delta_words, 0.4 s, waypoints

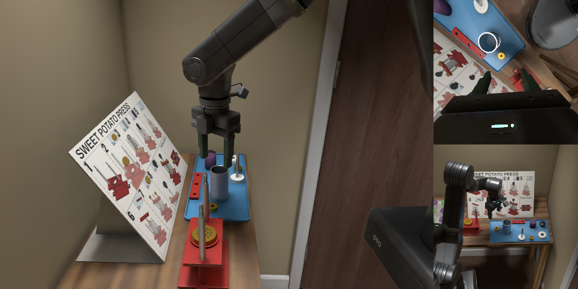R -4 327 622, 0 100 -1, 74 -1 -67, 66. Base. Camera 498, 0 43 91, 100 0 0

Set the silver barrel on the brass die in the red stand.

R right 10 down 49 away 75 tipaway 0 B500500500
